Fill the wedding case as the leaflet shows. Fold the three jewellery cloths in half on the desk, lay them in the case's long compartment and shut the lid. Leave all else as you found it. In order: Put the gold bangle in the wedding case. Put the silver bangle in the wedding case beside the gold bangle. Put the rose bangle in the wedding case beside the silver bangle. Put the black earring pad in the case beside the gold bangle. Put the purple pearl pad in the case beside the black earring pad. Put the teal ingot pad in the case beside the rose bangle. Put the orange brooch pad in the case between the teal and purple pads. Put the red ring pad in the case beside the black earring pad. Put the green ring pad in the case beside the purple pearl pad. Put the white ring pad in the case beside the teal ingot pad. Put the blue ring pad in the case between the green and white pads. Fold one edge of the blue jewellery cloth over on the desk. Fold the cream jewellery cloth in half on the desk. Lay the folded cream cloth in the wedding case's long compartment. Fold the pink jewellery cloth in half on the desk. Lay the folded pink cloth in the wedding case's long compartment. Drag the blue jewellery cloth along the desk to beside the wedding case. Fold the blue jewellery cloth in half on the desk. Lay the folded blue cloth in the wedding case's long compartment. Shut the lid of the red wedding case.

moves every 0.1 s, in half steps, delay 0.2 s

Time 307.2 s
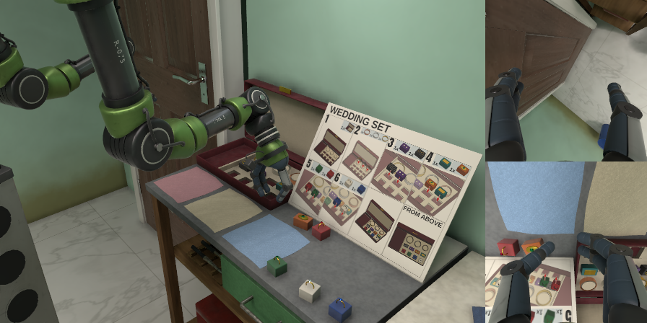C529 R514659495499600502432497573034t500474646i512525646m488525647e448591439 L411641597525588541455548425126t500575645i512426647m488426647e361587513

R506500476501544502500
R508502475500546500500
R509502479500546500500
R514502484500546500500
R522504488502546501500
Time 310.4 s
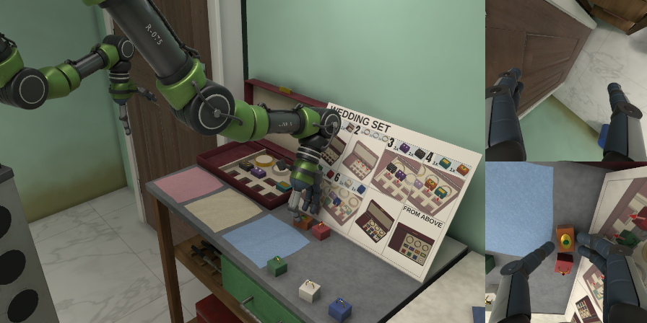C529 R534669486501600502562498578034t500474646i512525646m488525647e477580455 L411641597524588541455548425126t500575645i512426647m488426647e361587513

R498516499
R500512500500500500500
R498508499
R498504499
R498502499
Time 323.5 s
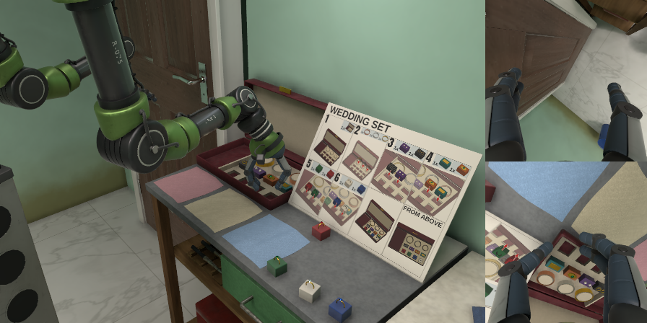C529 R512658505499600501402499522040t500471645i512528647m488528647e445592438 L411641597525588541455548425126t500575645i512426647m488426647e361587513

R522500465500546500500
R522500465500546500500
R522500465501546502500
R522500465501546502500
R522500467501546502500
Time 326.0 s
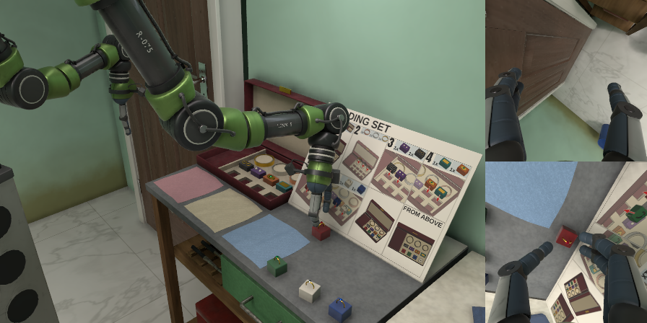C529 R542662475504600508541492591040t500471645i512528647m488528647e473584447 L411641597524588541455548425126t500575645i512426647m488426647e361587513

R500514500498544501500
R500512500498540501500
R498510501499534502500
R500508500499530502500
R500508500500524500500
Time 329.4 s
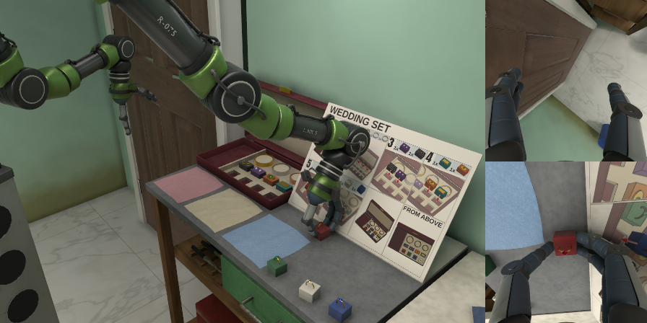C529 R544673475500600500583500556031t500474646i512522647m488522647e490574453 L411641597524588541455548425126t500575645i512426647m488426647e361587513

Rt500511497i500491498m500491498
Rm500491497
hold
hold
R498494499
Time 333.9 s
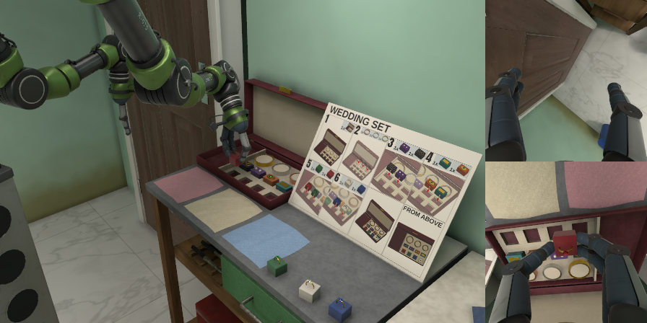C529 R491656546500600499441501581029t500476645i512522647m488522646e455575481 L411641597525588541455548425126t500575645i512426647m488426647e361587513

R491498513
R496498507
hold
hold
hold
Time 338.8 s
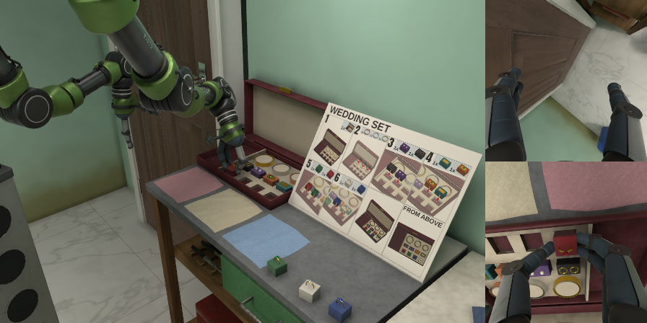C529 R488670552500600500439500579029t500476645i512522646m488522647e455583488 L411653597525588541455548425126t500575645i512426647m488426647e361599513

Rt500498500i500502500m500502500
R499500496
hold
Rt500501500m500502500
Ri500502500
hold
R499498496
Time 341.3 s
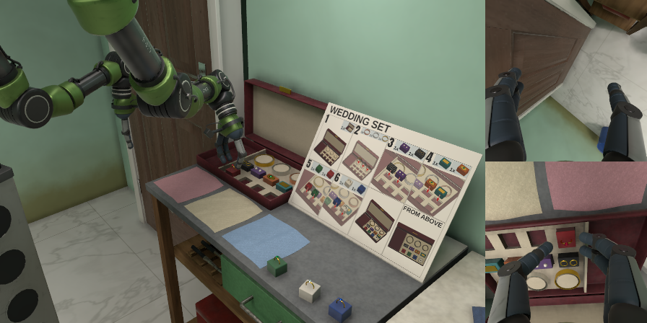C529 R487664551500600500439500579040t500471645i512528646m488528646e454586484 L411653597525588541455548425126t500575645i512426647m488426647e361599513

R507478440500502500500
R517488421
R525496405
R527498396500502500500
R528500392
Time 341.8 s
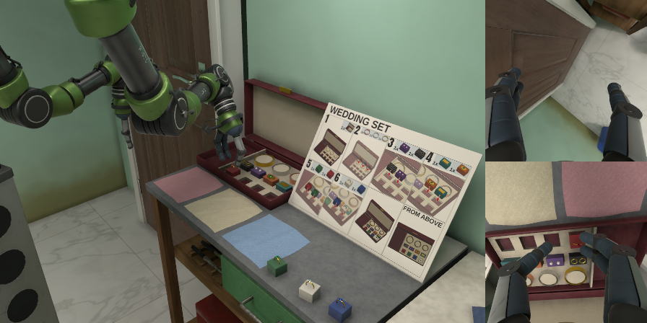C529 R488658542500600500439500579041t500470645i512529647m488529647e452593473 L411653597525588541455548425126t500575645i512426647m488426647e361599513

R528498392500504500500
R528498392
R528498392
R528498392498502499500
R528498392
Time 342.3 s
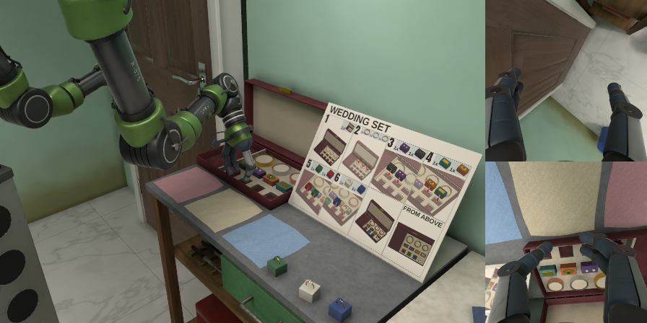C529 R494658519500600501441499581041t500470645i512529647m488529647e450601453 L411653597525588541455548425126t500575645i512426647m488426647e361599513

R526498392500504500500
R526498392
R526498392499504498500
R528498392
R528498392498502499500
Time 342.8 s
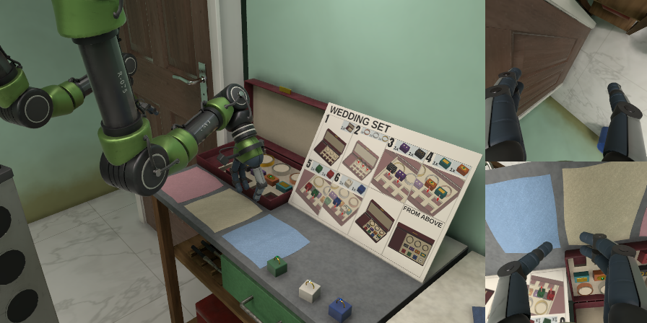C529 R500657495499600501442499582041t500470645i512529647m488529647e444604436 L411653597525588541455548425126t500575645i512426647m488426647e361599513

R528498392
R526498392500502500500
R526498392499504498500
R526498392
R526500394
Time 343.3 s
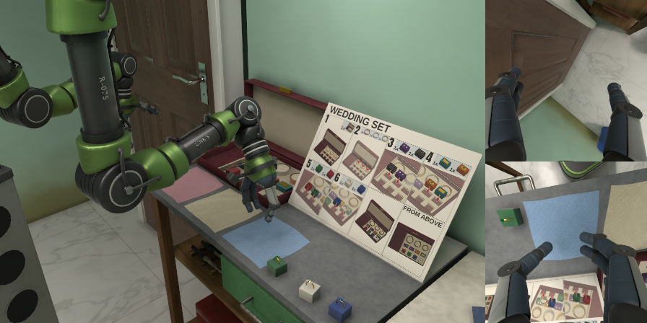C529 R507657471499600500444499583041t500470645i512529647m488529647e435604425 L411653597525588541455548425126t500575645i512426647m488426647e361599513

R524504403498502499500
R521510414
R515522440
R509536463
R502544483
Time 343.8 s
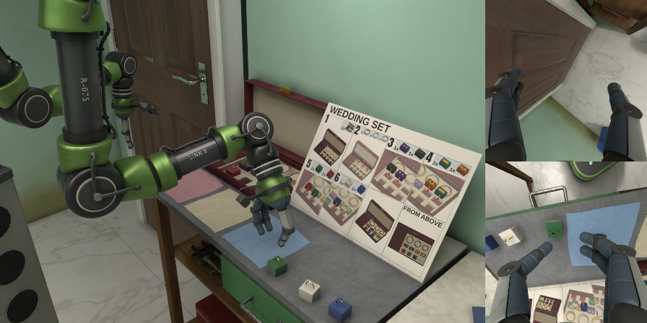C529 R512658449500600500445500584041t500470645i512529647m488529647e427604423 L411653597525588541455548425126t500575645i512426647m488426647e361599513

R500542494500502500500
R499532498
R500520500
hold
hold
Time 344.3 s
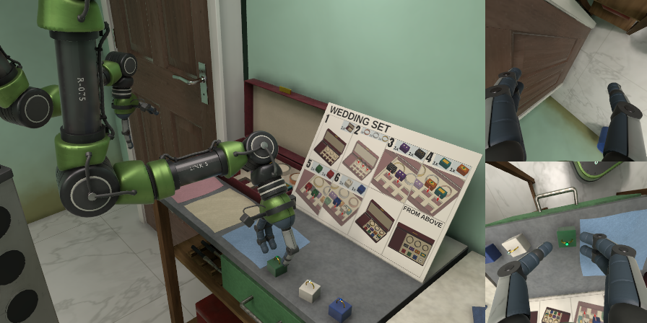C529 R514666444499600500446500584041t500470645i512529647m488529647e426603423 L411653597525588541455548425126t500575645i512426647m488426647e361599513

hold
hold
hold
R498500499
R498500501
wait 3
R498500499
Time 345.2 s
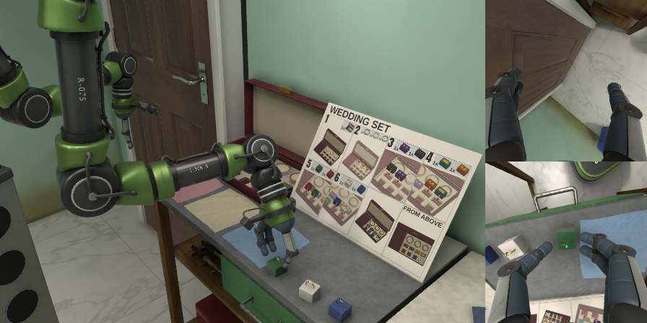C529 R513668445500600500446500584041t500470645i512529647m488529647e426603423 L411653597524588541455548425126t500575645i512426647m488426647e361599513

R498502499
R498506499
R499510498
R499514498
R499518498
R499516498
R499514498
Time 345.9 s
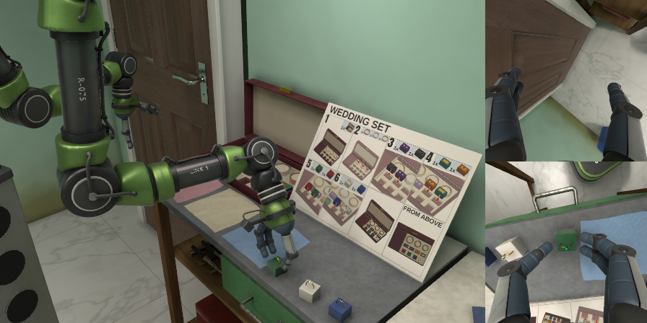C529 R513669445499600500446500584041t500470645i512529647m488529647e426603423 L411653597525588541455548425126t500575645i512426647m488426647e361599513

R498510499
hold
R498502501
hold
R499500498
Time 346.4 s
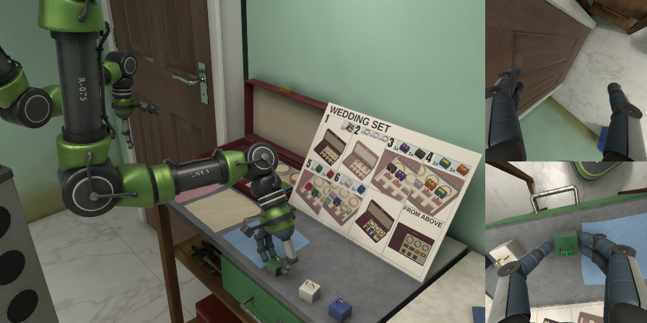C529 R513672445500600500446500584041t500470645i512529647m488529647e426604423 L411653597524588541455548425126t500575645i512426647m488426647e361599513

R499500498
hold
Rt500504500i500496500m500495500
Rt500505500i500495500
Ri500495500m500494500
Rt500505500i500495500m500494500
Rt500502500i500495500m500494500
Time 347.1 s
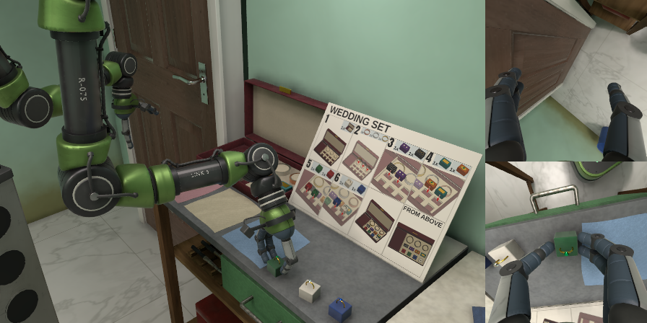C529 R513673445500600500446500584034t500474645i512525647m488525647e426604423 L411653597524588541455548425126t500575645i512426647m488426647e361599513

Ri500498499m500498499
Rt500506498i500496498m500496498
Rt500510497i500494498m500493498
Rt500512496i500492498m500492497
Rm500491498
Rt500510497
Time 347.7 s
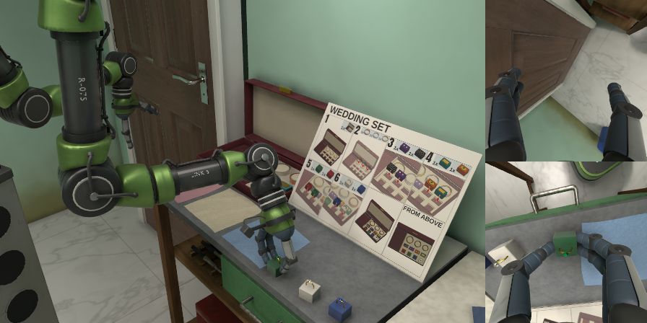C529 R513673445500600500446500584030t500476645i512523646m488523647e426604423 L411653597524588541455548425126t500575645i512426647m488426647e361599513

hold
Ri500491498m500491497
hold
hold
R499496498
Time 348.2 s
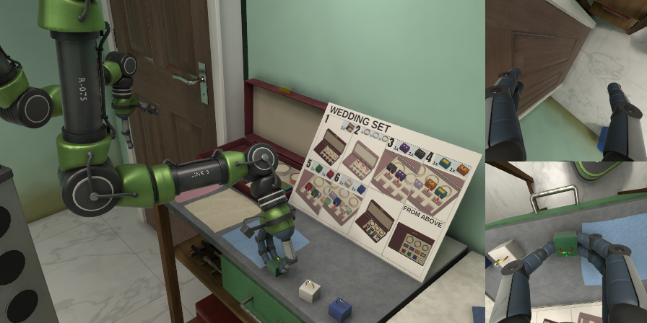C529 R513673445500600500446500584029t500476645i512523646m488523647e426604423 L411653597525588541455548425126t500575645i512426647m488426647e361599513

R499490498
R498482499
R498474499
R498464501
R498456501
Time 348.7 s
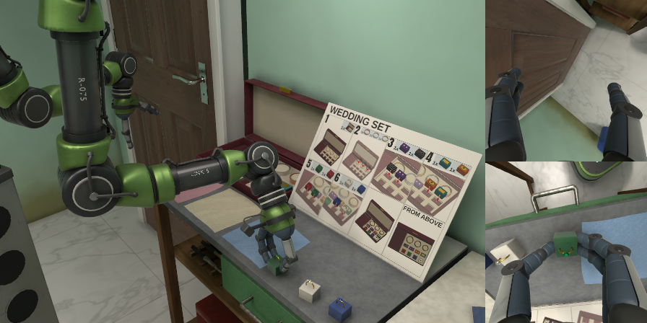C529 R513672445500600500446500584029t500476645i512523647m488522647e426604423 L411653597524588541455548425126t500575645i512426647m488426647e361599513

R498452509
R494454518
R492464539500498500500
R489476561
R486488580500498500500
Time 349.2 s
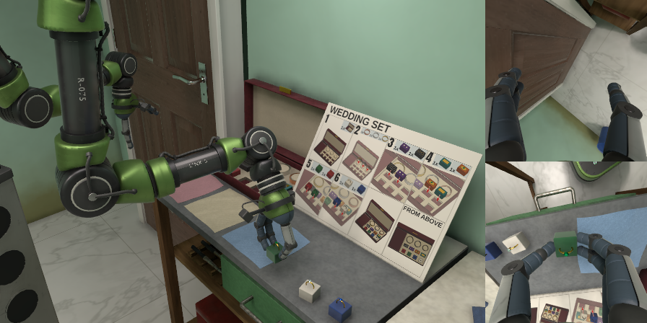C529 R513662446500600500446500584029t500476645i512523647m488522647e426603423 L411653597524588541455548425126t500575645i512426647m488426647e361599513

R483494593500498500500
R481496600
R479498603501496502500
R479496603
R479496603502496501500
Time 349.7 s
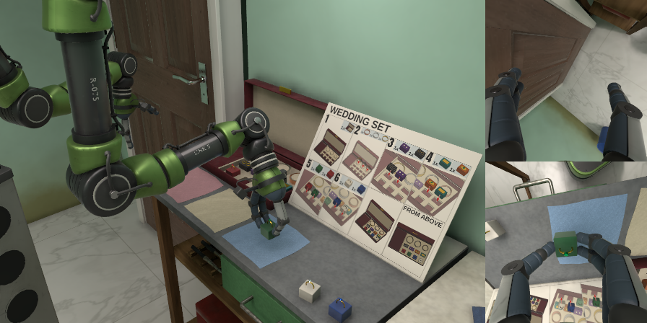C529 R510659464500600499445501583029t500476645i512523647m488522647e433604424 L411653597524588541455548425126t500575645i512426647m488426647e361599513

R479496603
R479498603502498499500
R479498603
R479498603500498500500
R479496603501496502500
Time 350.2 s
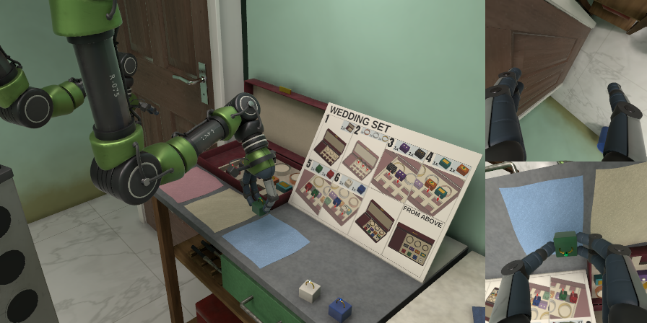C529 R506659487500600499443501582029t500476645i512523647m488522647e442605433 L411653597524588541455548425126t500575645i512426647m488426647e361599513

R481496602
R481496602502496501500
R481496602
R479496603
R479496603502498499500
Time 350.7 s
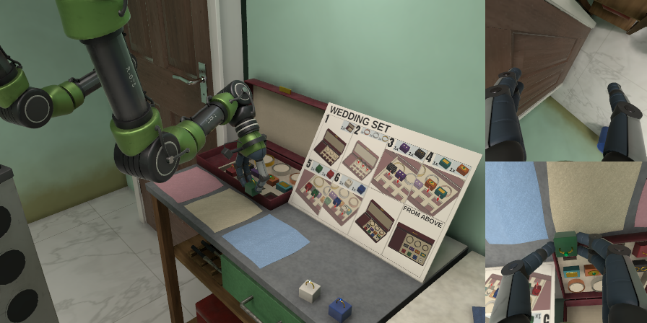C529 R502659510500600499441501581029t500476645i512523647m488522647e450602448 L411653597524588541455548425126t500575645i512426647m488426647e361599513

R480496598
R482498589500496500500
R486506572
R489516552
R493528531
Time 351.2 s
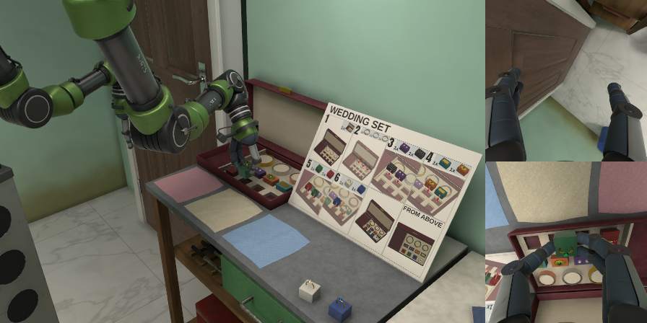C529 R497658532500600499440501580029t500476645i512523647m488522647e454596466 L411653597524588541455548425126t500575645i512426647m488426647e361599513

R497536513
R499536502
R499530498
R499522498
R499514498
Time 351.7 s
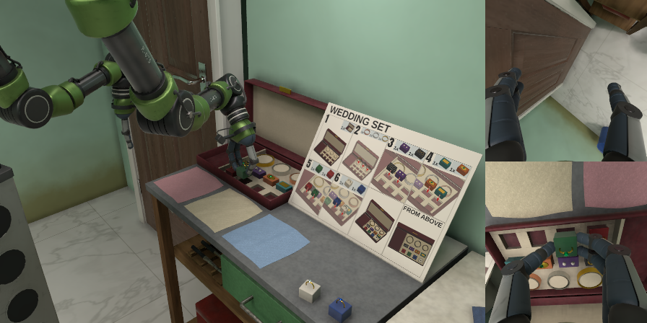C529 R496665540500600499439501579029t500476645i512523647m488522647e456591475 L411653597525588541455548425126t500575645i512426647m488426647e361599513

R499508498502500499500
R499502498
hold
hold
hold
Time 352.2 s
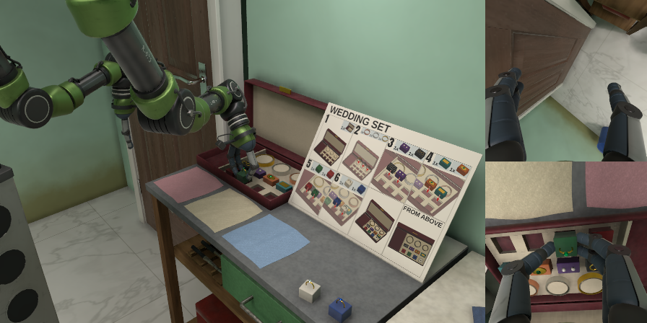C529 R496668540500600500439500579029t500476645i512523647m488522647e456591475 L411653597525588541455548425126t500575645i512426647m488426647e361599513

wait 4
R499500498
R499502498
R499504498
R499506498
R499506498
R499504498
R499504498
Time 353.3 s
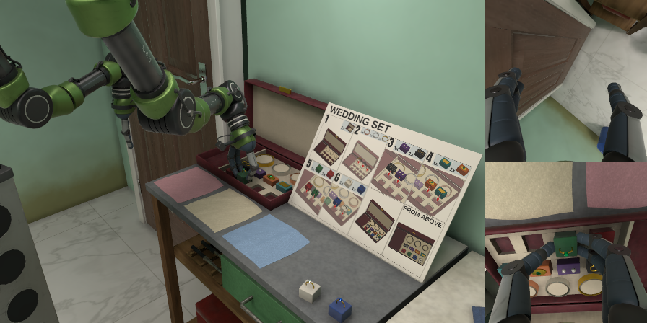C529 R496669540500600500439500579029t500476645i512523647m488522647e456591475 L411653597525588541455548425126t500575645i512426647m488426647e361599513

R499504498
R499504498
hold
hold
hold
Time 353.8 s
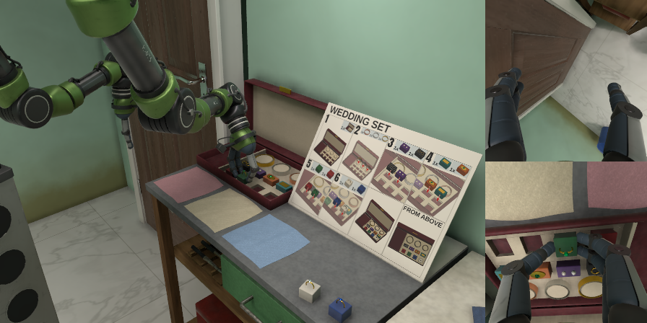C529 R496671540500600500439500579029t500476645i512523647m488522647e456591476 L411653597525588541455548425126t500575645i512426647m488426647e361599513

Rt500507498i500493498m500493498
Rt500502499i500498499m500498499
Rt500499500i500501500m500501500
Rt500498500i500502500m500502500
Rt500497500i500503500m500503500
hold
Rt500499500i500503500m500503500
Ri500502500
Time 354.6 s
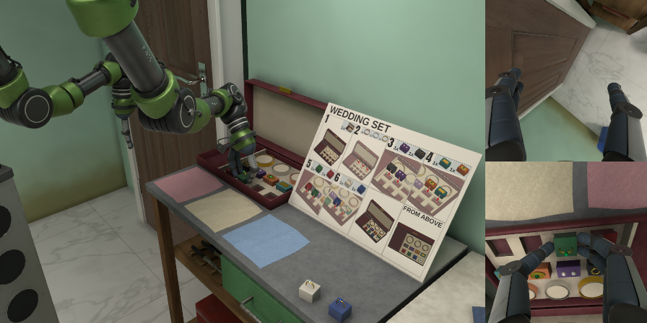C529 R496671540500600500439500579034t500474645i512525647m488525647e456591476 L411653597525588541455548425126t500575645i512426647m488426647e361599513

Rm500501500
hold
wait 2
R499494498
R499488498
R499478498
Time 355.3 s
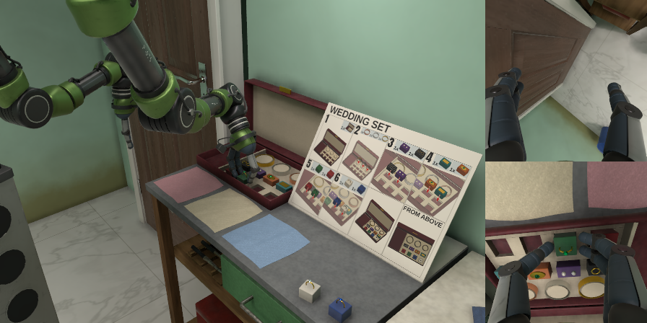C529 R496671540500600500439500579038t500472645i512527647m488527647e456591476 L411653597525588541455548425126t500575645i512426647m488426647e361599513

R499468498t500499501
R499454496
R499448490
R506450474500498500500
R511458456
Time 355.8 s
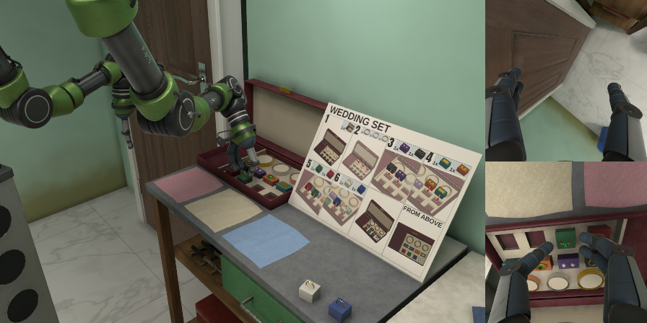C529 R496664540500600500439500579039t500471646i512527647m488527647e456592474 L411653597525588541455548425126t500575645i512426647m488426647e361599513

R519474429500496500500
R524486411500496500500
R529496397500494500500
R530498393500494500500
R528500393498494501500
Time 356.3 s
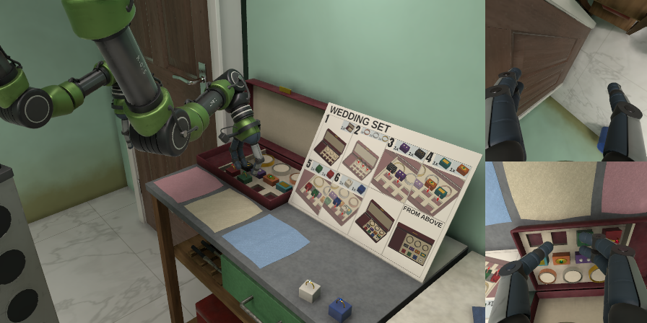C529 R500657527500600500437500578039t500471646i512528647m488527647e454597463 L411653597525588541455548425126t500575645i512426647m488426647e361599513

R528500393498494501500
R529500395
R529498395499494498500
R529498395499494498500
R528498393499494498500
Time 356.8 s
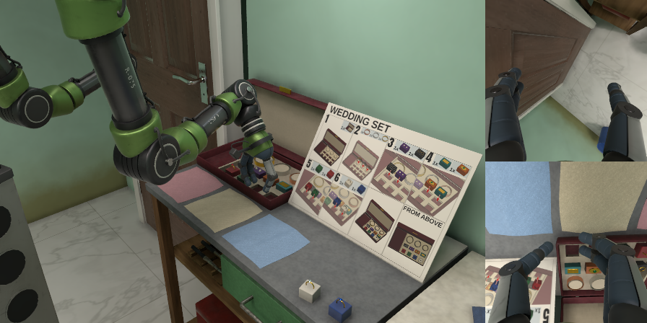C529 R507658504499600500434500575039t500471646i512528647m488527647e449603445 L411653597525588541455548425126t500575645i512426647m488426647e361599513

R528498393500494500500
R528498393500494500500
R529498395499494498500
R529500395499494498500
R529500395498494499500
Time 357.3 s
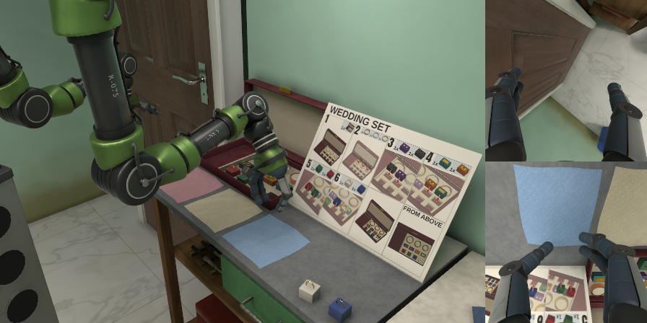C529 R513657480499600501430499572039t500471646i512528647m488527647e442605432 L411653597525588541455548425126t500575645i512426647m488426647e361599513

R528498393
R528498393498494499500
R528498393499494498500
R529498395499494498500
R529498395499494498500
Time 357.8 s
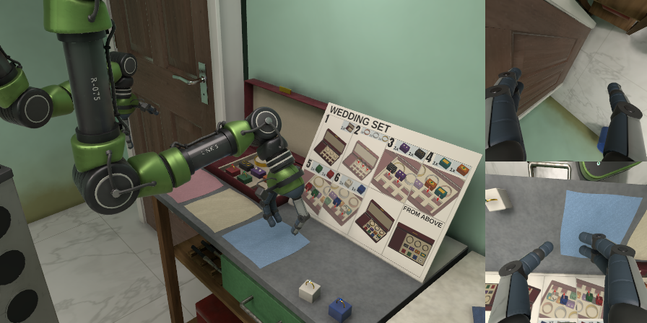C529 R520657457499600500427499568039t500471646i512528647m488527647e433604426 L411653597525588541455548425126t500575645i512426647m488426647e361599513

R529498395
R529500395498496499500
R525504405498494499500
R522510418
R514524443
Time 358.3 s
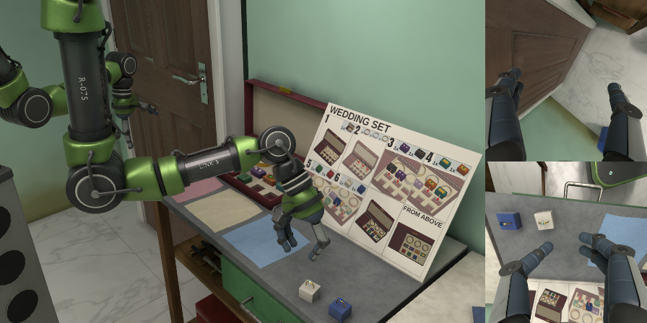C529 R526657434500600500424499566039t500471646i512528647m488527647e429604427 L411653597525588541455548425126t500575645i512426647m488426647e361599513

R508536467
R502542485
R500540494
R499530498
R498520499
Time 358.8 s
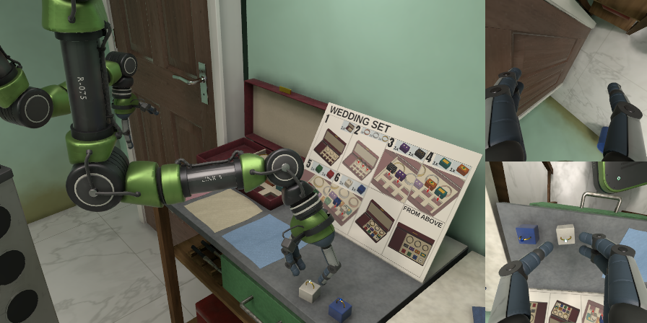C529 R529664425500600500423500564039t500471646i512528647m488527647e430604429 L411653597524588541455548425126t500575645i512426647m488426647e361599513

hold
R498504499
hold
hold
R500498500
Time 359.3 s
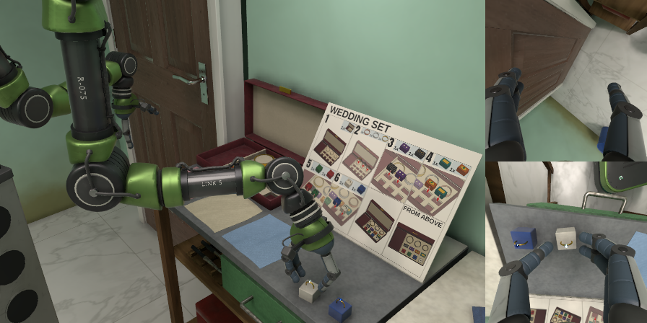C529 R529668424500600500423500564039t500471646i512528647m488527647e430604429 L411653597524588541455548425126t500575645i512426647m488426647e361599513

hold
hold
hold
R500498500
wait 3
R498500499t500499500i500501500m500502500
R498502499
R498506499
R498510499i500501500
R499514498
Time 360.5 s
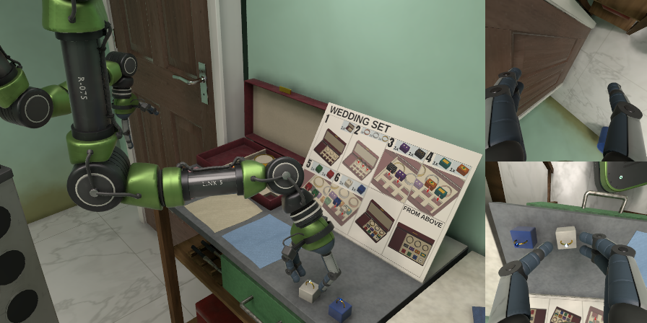C529 R529668425500600500423500564040t500471646i512528647m488528647e430604429 L411653597524588541455548425126t500575645i512426647m488426647e361599513

R499516498
R499516498
R498514499
R498510499
R498506499
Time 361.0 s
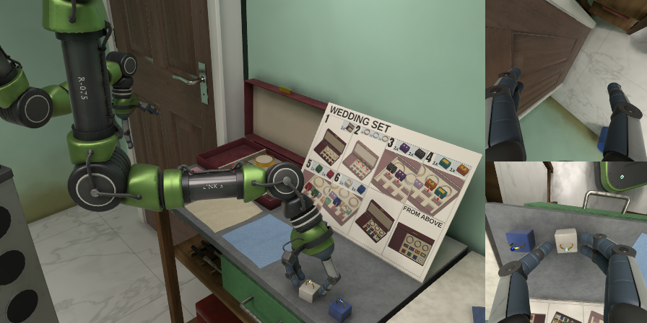C529 R529671425500600500423500564041t500470646i512529647m488529647e430604429 L411653597524588541455548425126t500575645i512426647m488426647e361599513

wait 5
R498500499
hold
hold
Rt500506500i500495500m500495500
hold
Rt500506500i500495500m500495500
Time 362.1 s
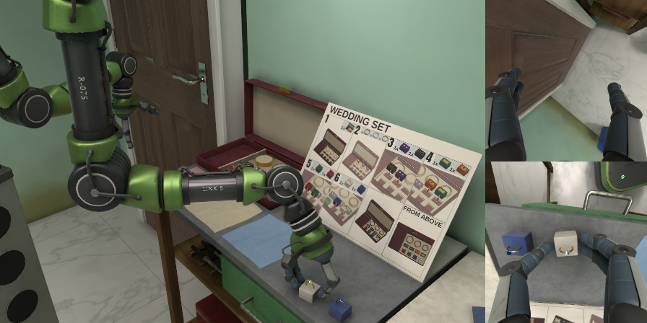C529 R529673424500600500423500564041t500470646i512529647m488529647e430604429 L411653597524588541455548425126t500575645i512426647m488426647e361599513

Rt500506500i500495500m500495500
Rt500501500i500499500m500499500
Rt500505498i500497499m500497499
Rt500509497i500493498m500493498
Rt500512495i500491497m500491497
Rt500511496
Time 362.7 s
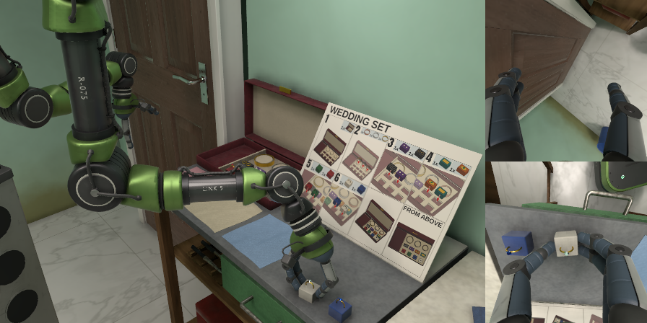C529 R529673424500600500423500564031t500476646i512524647m488525647e430604429 L411653597524588541455548425126t500575645i512426647m488426647e361599513

Ri500490497m500491497
hold
hold
R498496499
R498490499
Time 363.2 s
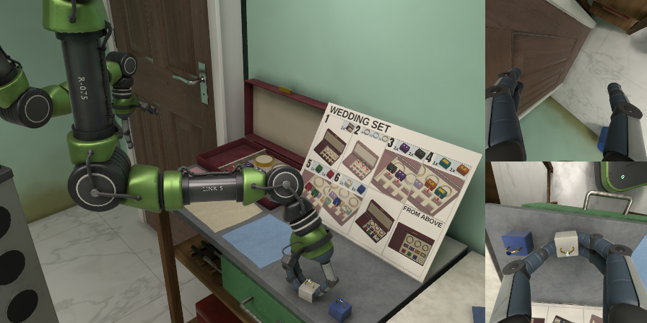C529 R529673424500600500423500564029t500478645i512524646m488524646e430604429 L411653597524588541455548425126t500575645i512426647m488426647e361599513

R498480499
R499472498
R500462500
R499454502
R497450511
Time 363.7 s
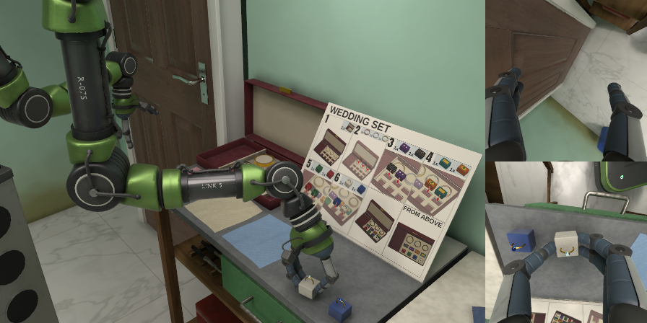C529 R529669424500600500423501564029t500478645i512524646m488524646e430604429 L411653597524588541455548425126t500575645i512426647m488426647e361599513

R494454524
R490466548501502502500
R488480571501506502500
R484490591
R483494602502508499500
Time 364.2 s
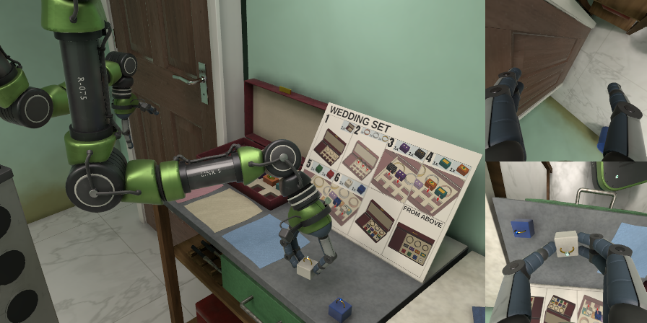C529 R528660430500600500424500565029t500478645i512524646m488524646e429604428 L411653597524588541455548425126t500575645i512426647m488426647e361599513

R480496606502508499500
R480496606502508499500
R480496606501508502500
R481496608501508502500
R481496608502508501500
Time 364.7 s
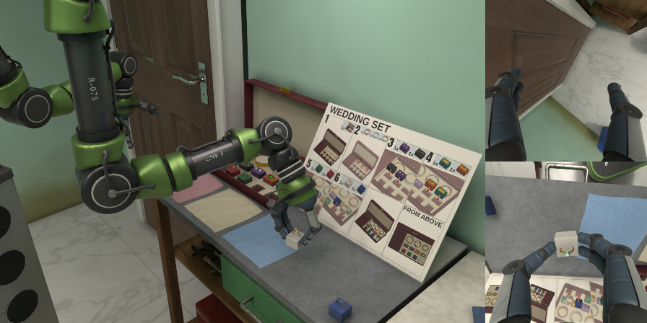C529 R524659453500600499428501569029t500478645i512524646m488524646e433604427 L411653597524588541455548425126t500575645i512426647m488426647e361599513

R481496608502506499500
R481496608502506499500
R480496606501508502500
R482496606501508502500
R483496608502508501500
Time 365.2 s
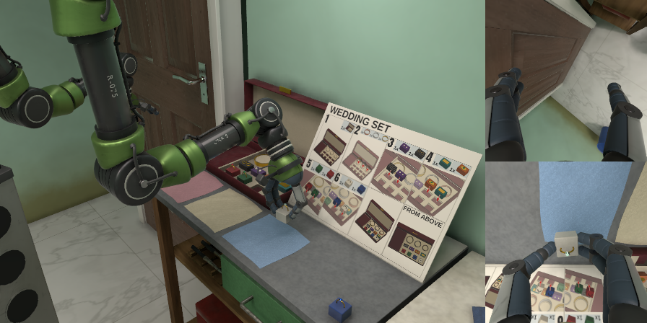C529 R521658475501600499431501573029t500478645i512524646m488524646e442605432 L411653597524588541455548425126t500575645i512426647m488426647e361599513

R481496608502506499500
R480496606502506499500
R481496602501506502500
R483498595501508502500
R486504580
